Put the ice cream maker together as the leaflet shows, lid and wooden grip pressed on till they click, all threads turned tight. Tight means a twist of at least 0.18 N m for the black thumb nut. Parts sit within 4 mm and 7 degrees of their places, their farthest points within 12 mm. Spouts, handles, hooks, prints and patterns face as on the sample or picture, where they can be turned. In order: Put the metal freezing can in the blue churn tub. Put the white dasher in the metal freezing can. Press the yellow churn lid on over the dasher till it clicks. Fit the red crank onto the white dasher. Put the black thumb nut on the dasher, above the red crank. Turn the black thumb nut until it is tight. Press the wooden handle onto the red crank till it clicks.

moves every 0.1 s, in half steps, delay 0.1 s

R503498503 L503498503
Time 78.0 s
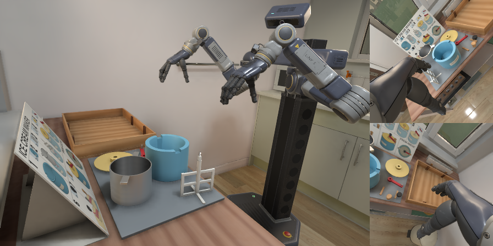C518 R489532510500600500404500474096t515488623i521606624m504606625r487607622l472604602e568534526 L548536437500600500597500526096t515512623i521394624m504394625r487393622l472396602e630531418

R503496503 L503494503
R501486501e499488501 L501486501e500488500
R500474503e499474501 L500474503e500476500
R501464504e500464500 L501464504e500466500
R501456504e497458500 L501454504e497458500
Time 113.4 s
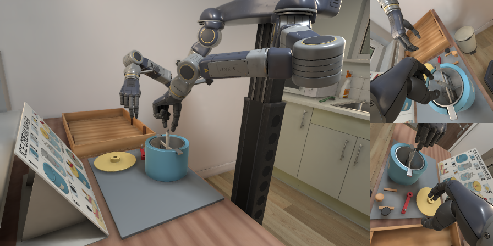C518 R449565472501600501514501401054t515513625i524581625m506581626r490540566l479539560e493547546 L489560432498600499565500424016t515475625i515431626m506457574r490460566l479461559e570500372

R467560424499484502500 L552480419501480498500
R468560425499484502500 L554490413500480500500
R469564428499482502500 L552496414500478500500e592496505
R471568432499482502500 L552498414501478498500e586494511
R476566445499484502500 L551498416501480498500e580498516
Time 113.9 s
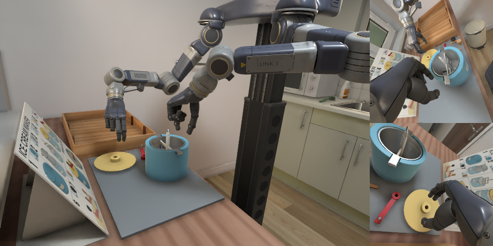C518 R440583452501600501530501405054t515512625i524581625m506581626r490540566l479539560e480539534 L503555410499600500579501439016t515475625i515431626m506457574r490460566l479461559e594496370

R485558467499488502500 L551496416500480500500e572498520
R493540485 L547496425498482499500
R500516497497498500500 L538496441498484499500
L523498465501490498500
R500498503499500502500 L509498487
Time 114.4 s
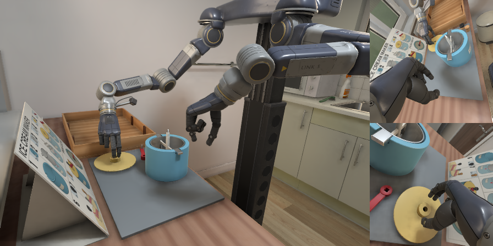C518 R437593445501600501537501407054t515512625i524581625m506581626r490540566l479539560e476535524 L515555390499600500588501453016t515475625i515431626m506457574r490460566l479461559e613496375

hold
L500500503
hold
R500510503
R498528503498498499500
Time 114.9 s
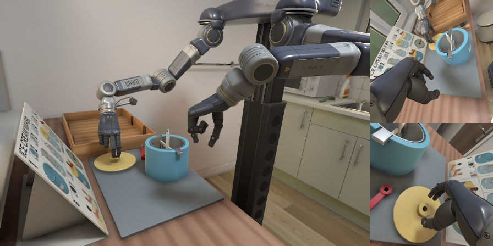C518 R437594445500600501537501407054t515512625i524581625m506581626r490540566l479539560e476535524 L515555389500600501588500453016t515475625i515431626m506457574r490460566l479461559e614496376

R498534503
R500526503
R500516503t500509500i500492500m500491500
Rt500512500i500488500m500488500
R502502501t500512500i500488500m500487500
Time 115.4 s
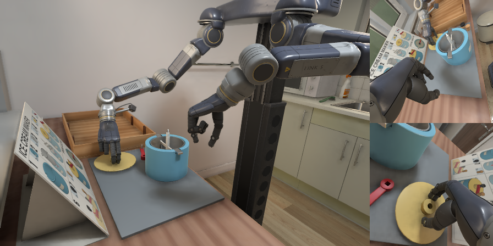C518 R436601445501600500538500408046t515516625i524577626m506577626r490540566l479539560e476535521 L515555389500600501588500453016t515475625i515431626m506457574r490460566l479461559e614496376

Rt500501500i500498500m500499500
Rt501505498i499498499m500498498r500500499l500500499
Rt501514496i499494498m500495497r500500497l501500497
Rt502521494i499490497m500491496
Rt502518495i499490498m500491497r500500497
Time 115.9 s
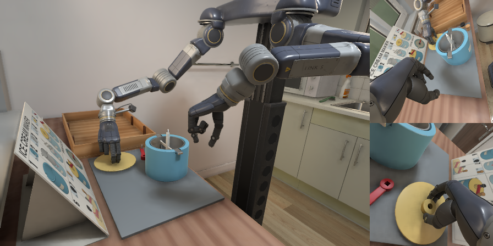C518 R436601445500600500538500408032t515524624i524571625m506570625r490540564l479539558e476535521 L515555389500600501588500453016t515475625i515431626m506457574r490460566l479461559e614496376

Rt502519495i499489498m499490497r500500497l501500497
R503492502
R502480504m500491498r500500497
R500456503t501519495r500500497l500500498
R500430503e487492518
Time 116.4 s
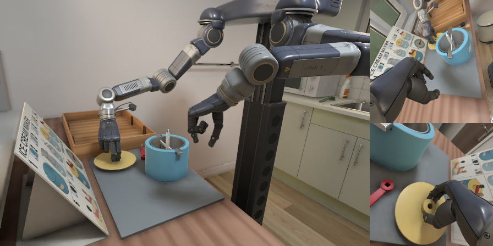C518 R437598445501600500538500408031t515524624i524570625m506569625r490540560l480539555e476535522 L515555389500600501588500453016t515475625i515431626m506457574r490460566l479461559e614496376

R502410501e483486520
R504398501r500501498l500501498e482484514
R513396499e486484512
R530400497e490488510
R550412492t502519495r499501499l500501499e496496509
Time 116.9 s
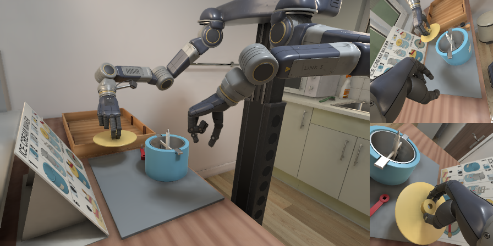C518 R438573445500600500538500408031t514524624i524570625m507570625r491541557l479540552e473533527 L515555389500600501588500453016t515475625i515431626m506457574r490460566l479461559e614496376

R571428490500500500500
R587446486
R596462483r500502499l500501500
R601472484
R599474483
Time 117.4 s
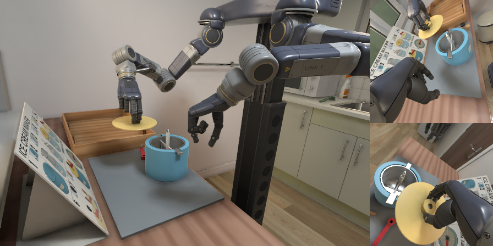C518 R460558441500600500538500408031t514524624i524570625m507570625r490542556l478541551e475535529 L515555389500600501588500453016t515475625i515431626m506457574r490460566l479461559e614496376

R599478483
R601484484
R587496486
R563516492
R535522496
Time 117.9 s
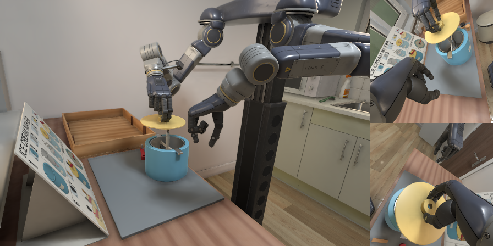C518 R485555436500600500538500408031t514524624i524570625m507570625r490543556l478542551e481540526 L515555389500600501588500453016t515475625i515431626m506457574r490460566l479461559e614496376

hold
R500500503
hold
hold
hold
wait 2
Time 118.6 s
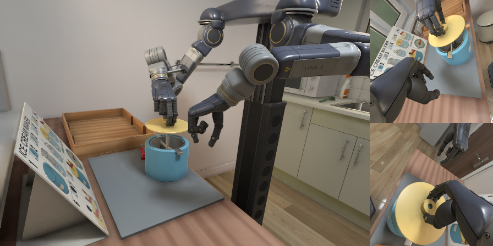C518 R488558436500600500538500408031t514524624i524570625m507570625r490543556l478542551e484542526 L515555389500600501588500453016t515475625i515431626m506457574r490460566l479461559e614496376

R499498504
hold
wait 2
R502508504498500499500t503519495e500500507
R502518504498500496500
R500522503
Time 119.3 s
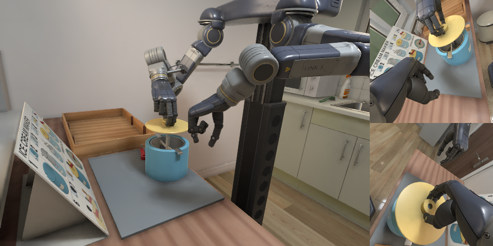C518 R487558436500600500538500408031t514524624i524570625m507570625r490543556l478542551e484542527 L515555389500600501588500453016t515475625i515431626m506457574r490460566l479461559e614496376

R502520501498500499500
R500520503
R500520503
R500522503
R500524503
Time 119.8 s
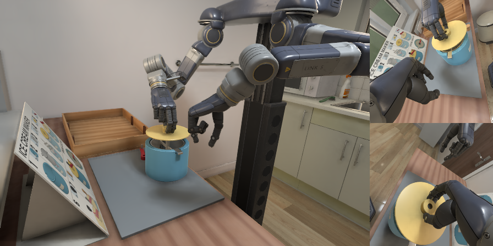C518 R488565436502600499538498408031t515524624i524570625m507569625r490543556l478542551e487545529 L515555389500600501588500453016t515475625i515431626m506457574r490460566l479461559e614496376

R500526503
R502526501
R502524501
R502518501
R500508503
